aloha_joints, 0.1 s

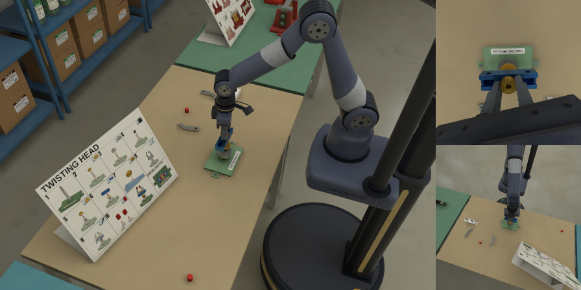R joints -16 36 92 0 53 1, 481 121 144, -1 0 -100, -25 97 1, 27. Torso joints 590. Base. Camera 152 1077 1152, 24 -64 -73, -94 -35 0
[-0.275, 0.631, 1.599, 0.008, 0.917, 0.019, 0.24, 0.590, 0.000, 0.000, 0.000]

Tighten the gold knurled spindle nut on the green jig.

[-0.277, 0.632, 1.599, 0.001, 0.920, 0.504, 0.00, 0.590, 0.000, 0.000, 0.000]
